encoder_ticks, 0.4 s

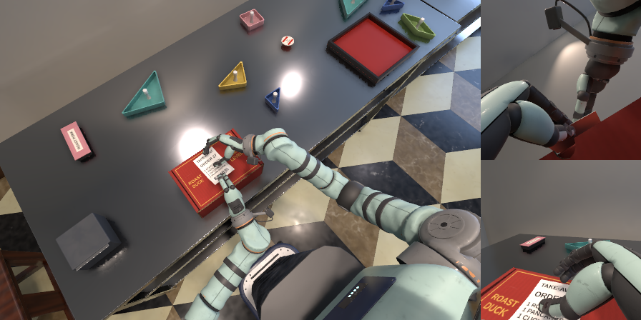R joints 30 12 -14 99 56 -64 58, 546 -24 125, 12 78 -61, 98 0 19, 34, tips 12 16 105, 18 62 105, 4 63 105. L joints 35 21 -68 103 -45 -83 127, 476 -19 114, 91 -24 -34, -36 -9 -93, 0, tips 13 -34 104, 15 -42 105, 4 -44 104. Torso joints 367. Base. Camera 255 93 826, 30 -24 -92, -63 -77 -1
2388,2183,1893,3172,2686,1316,2710,34,12,16,105,18,62,105,4,63,105,2442,2285,1272,3216,1532,1105,3494,0,13,-34,104,15,-42,105,4,-44,104,367,0,0,2048

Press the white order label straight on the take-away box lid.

2392,2183,1893,3167,2686,1317,2709,34,12,16,105,18,62,106,4,62,106,2444,2282,1272,3213,1532,1106,3493,0,17,-50,98,16,-31,101,4,-39,101,367,0,0,2048
